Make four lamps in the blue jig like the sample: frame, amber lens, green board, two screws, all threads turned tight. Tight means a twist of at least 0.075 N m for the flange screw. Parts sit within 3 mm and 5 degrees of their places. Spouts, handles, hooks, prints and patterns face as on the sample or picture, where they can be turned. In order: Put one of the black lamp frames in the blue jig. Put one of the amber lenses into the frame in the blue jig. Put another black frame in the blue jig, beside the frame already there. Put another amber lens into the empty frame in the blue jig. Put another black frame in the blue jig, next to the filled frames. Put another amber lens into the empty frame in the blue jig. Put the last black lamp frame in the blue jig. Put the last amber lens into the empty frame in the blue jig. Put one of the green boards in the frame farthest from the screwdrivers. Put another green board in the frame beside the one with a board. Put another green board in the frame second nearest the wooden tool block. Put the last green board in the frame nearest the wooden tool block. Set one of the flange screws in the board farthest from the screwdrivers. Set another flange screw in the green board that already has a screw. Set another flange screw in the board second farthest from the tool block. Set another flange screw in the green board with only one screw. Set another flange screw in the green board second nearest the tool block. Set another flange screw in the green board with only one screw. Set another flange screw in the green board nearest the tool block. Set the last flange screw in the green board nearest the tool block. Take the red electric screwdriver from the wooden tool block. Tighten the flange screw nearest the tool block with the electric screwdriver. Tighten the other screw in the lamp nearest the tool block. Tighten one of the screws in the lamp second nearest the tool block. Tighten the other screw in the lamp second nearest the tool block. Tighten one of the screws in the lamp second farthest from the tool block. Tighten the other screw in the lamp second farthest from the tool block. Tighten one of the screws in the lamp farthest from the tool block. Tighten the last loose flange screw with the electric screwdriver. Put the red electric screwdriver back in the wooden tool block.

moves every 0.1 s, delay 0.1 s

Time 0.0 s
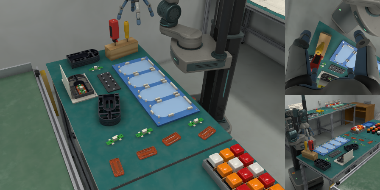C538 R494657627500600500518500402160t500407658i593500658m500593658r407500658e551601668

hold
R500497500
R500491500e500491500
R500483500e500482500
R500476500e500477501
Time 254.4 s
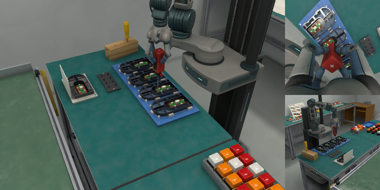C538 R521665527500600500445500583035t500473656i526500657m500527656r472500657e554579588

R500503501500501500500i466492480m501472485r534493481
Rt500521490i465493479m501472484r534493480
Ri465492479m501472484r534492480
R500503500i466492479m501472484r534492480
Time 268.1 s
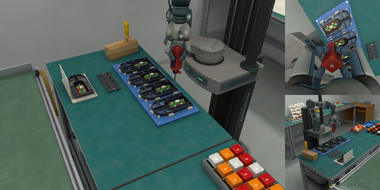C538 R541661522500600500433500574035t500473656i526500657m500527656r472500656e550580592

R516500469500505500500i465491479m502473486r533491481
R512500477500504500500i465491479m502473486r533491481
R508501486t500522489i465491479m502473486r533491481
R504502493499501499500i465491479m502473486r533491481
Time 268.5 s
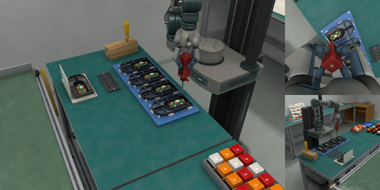C538 R548661508499600501439499579035t500473656i526500657m500527656r472500656e547579578

R501502498i465491479m502473486r533491481
Rt500521490i465491479m502473486r533491481
Ri465491479m502473486r533491481
R500499500i465491479m502473486r533491481
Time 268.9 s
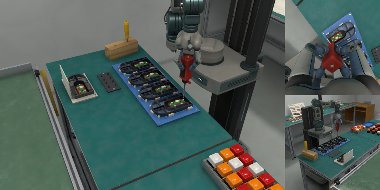C538 R549662506500600500439500579035t500473656i526500657m500527656r472500656e546579576

Rt500522489i465491479m502473486r533491481
Ri465491479m502473486r533491481
Ri465491479m502473486r533491481
Rt500521490i465491479m502473486r533491481
Ri465491479m502473486r533491481
Ri465491479m502473486r533491481
Rt500522489i465491479m502473486r533491481
R500501500500502500500i465491479m502473486r533491481
R501504501500504500500i465491479m502473486r533491481
R501506501500504500500t500521490i465491479m502473486r533491481
R500506501500503500500i465491479m502473486r533491481
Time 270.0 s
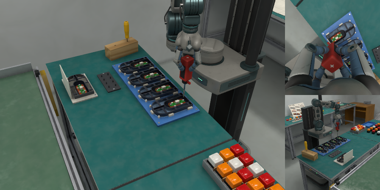C538 R549663506500600500442500581035t500473656i526500657m500527656r472500656e547579576

R500505500500502500500i465491479m502473486r533491481
R500505500500502500500t500522489i465491479m502473486r533491481
R500504500i465491479m502473486r533491481
Rt500521490i466491480m502474486r533491481
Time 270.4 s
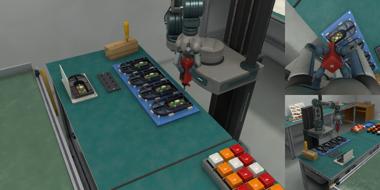C538 R549665506500600500445500583035t500473656i526500657m500527656r472500656e547579575

R500504500t500520491i466491480m502473486r533491481
R500504500500501500500i466491480m502473486r533491481
Rt500521490i466491480m502474486r533491481
R499504501501501500500i466491480m502474486r533491481
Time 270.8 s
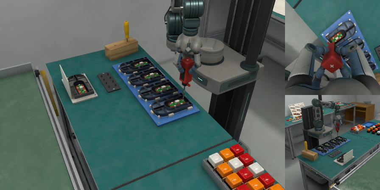C538 R549666506500600499445501584035t500473656i526500657m500527656r472500656e547579575

Ri466491480m502474486r533491481
Ri466491480m502474486r533491481
R500504501500501500500i466491480m502474486r533491481
Ri466491480m502474486r533491481
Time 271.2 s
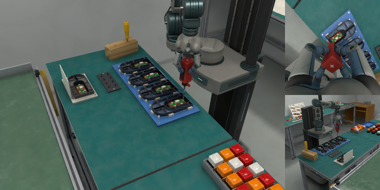C538 R549666506500600500446500584035t500473656i526500657m500527656r472500656e547579575

Ri466491480m502474486r533491481
Ri466491480m502474486r533491481
R499504501501501500500i466491480m502474486r533491481
Ri466491480m502474486r533491481
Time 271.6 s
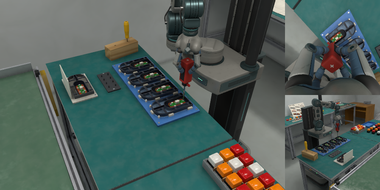C538 R549666506500600499447500585035t500473656i526500657m500527656r472500656e547579575

Ri466491480m502474486r533491481
Ri466491480m502474486r533491481
R500503501500501500500i466491480m502474486r533491481
Ri466491480m502474486r533491481
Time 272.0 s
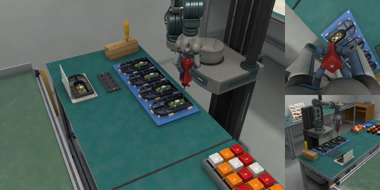C538 R549666506500600500447500585035t500473656i526500657m500527656r472500656e547579575

Ri466491479m502474486r533491481
R500503500501501500500i466491479m502474486r533491481
Ri466491479m502474486r533491481
Ri466491480m501474486r533491481
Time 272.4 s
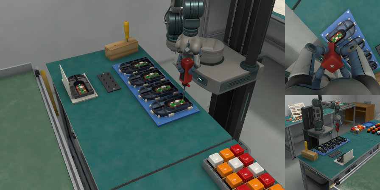C538 R549666506500600500448500586035t500473656i526500657m500527656r472500656e547579575

R499503501i466491480m501474486r533491481
R499504501500501500500i466491480m501474486r533491481
Ri466491480m501474486r533491481
Ri466491480m501474486r533491481
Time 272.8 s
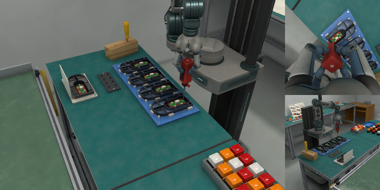C538 R549666506500600499449500586035t500473656i526500657m500527656r472500656e547579575

R500503501501501500500i466491480m501474486r533491481
Ri466491480m501474486r533491481
Ri466491480m501474486r533491481
R499503500i466491480m501474486r533491481
